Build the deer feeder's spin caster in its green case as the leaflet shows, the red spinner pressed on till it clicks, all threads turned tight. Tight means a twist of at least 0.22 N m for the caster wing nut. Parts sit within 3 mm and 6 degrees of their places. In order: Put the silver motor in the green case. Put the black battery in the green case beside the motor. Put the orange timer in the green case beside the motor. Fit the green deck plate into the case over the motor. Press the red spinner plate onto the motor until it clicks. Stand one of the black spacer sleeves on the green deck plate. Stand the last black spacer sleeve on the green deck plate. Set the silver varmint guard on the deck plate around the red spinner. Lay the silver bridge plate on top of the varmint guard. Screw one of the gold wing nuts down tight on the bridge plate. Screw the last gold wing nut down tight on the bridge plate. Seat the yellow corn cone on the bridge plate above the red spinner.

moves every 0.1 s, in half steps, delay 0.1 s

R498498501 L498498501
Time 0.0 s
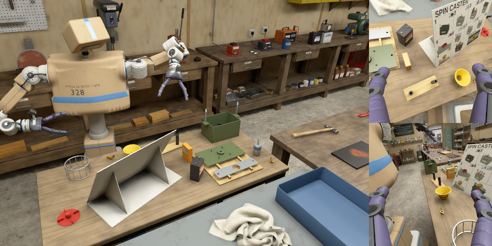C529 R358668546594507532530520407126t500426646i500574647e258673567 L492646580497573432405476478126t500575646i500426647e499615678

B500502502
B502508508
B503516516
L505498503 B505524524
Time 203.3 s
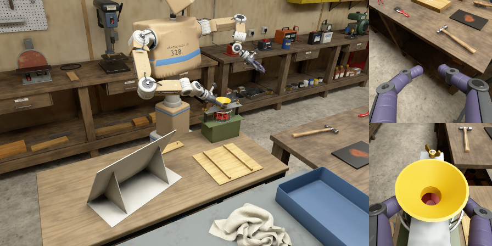C529 R562678624575555537544500410046t500470646i500532646e457635579 L639652703577557472466500406023t500520646i500481646e601585770

hold
hold
hold
hold
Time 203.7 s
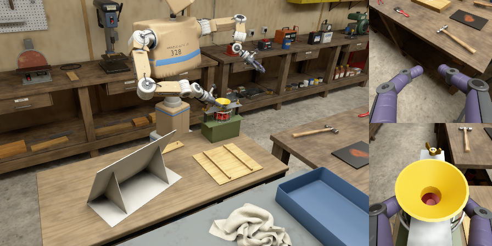C529 R562679624575555537544500410045t500470646i500532646e457635579 L639652703577557472466500406023t500520646i500481646e601585770

hold
R496498499t500511497i500481495
R498500500t500503499i500494499
Rt500499500i500501500
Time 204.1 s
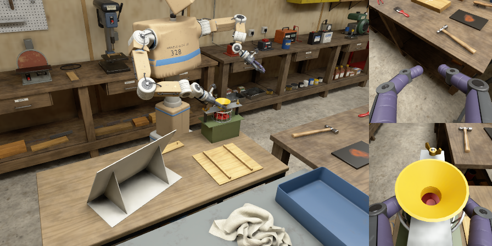C529 R562680624575555537544500410047t500469646i500532646e457635579 L639652703577557472466500406023t500520646i500481646e601585770

R496496501t500497500i500503500
Rt500495500i500505500
R494492499t500481500i500518500
R482480491t500484500i500517500
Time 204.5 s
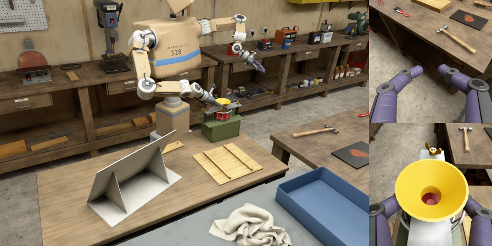C529 R562679624575555537544500410063t500460646i500540647e457635579 L639652703577557473466500406023t500520646i500481646e601585770

R463464482t500490500i500510500
R448444476t500498500e457464466
R444428475e458454462
R465410485i500499500e482448464
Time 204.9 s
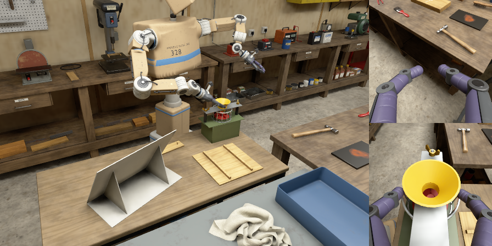C529 R553669619575555537544500410083t500450646i500550647e449629573 L639651703577557473466500406023t500520646i500481646e601585771

R489402495500500500500e511450472
R505412503e528458480
R509436506e526466486
R505464503
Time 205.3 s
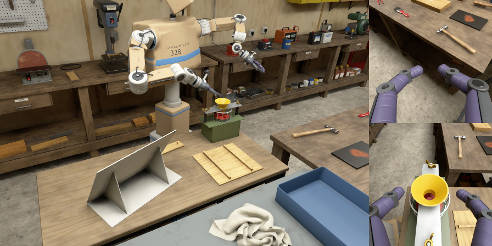C529 R553654619575555536544500410082t500450646i500549647e452621568 L639652703577557473466500406023t500520646i500481646e601585770

hold
R496496501
hold
hold
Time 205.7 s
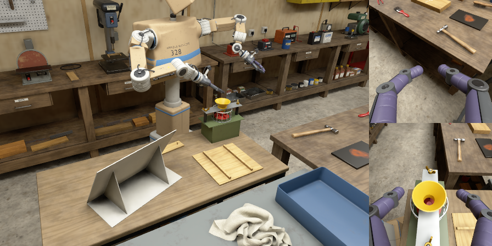C529 R553651619575555537544500410082t500450646i500549647e452619568 L639652703577557473466500406023t500520646i500481646e601585771

hold
hold
hold
hold
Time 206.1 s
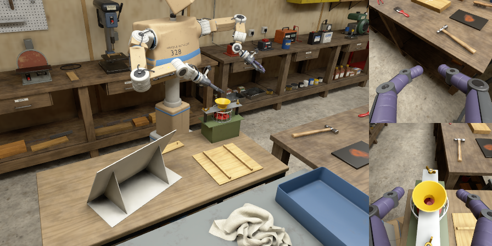C529 R553651619575555537544500410082t500450646i500549647e452619568 L639652703577557473466500406023t500520646i500481646e601585771

hold
hold
hold
hold
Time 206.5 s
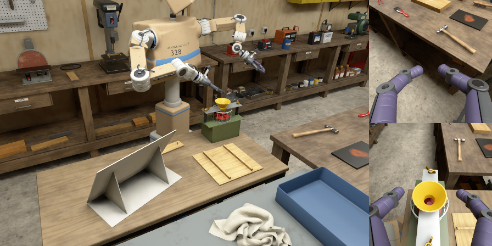C529 R553651619575555537544500410082t500450646i500549647e452619568 L639652703577557473466500406023t500520646i500481646e601585771

done
